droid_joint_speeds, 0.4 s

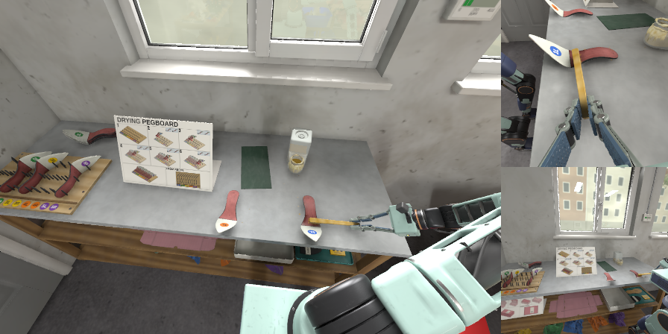R joints 62 68 12 86 26 65 10, 388 -224 32, 16 74 -65, 97 1 24, 13. Torso joints 410. Base. Head 6 49. Camera -2 143 763, 66 7 -75, 10 -99 0

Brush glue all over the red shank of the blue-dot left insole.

[0.03, 0.06, -0.05, -0.22, -0.03, 0.14, 0.02, 0.93, 0.000, 0.000, 0.000, 0.000, 0.00, 0.00]
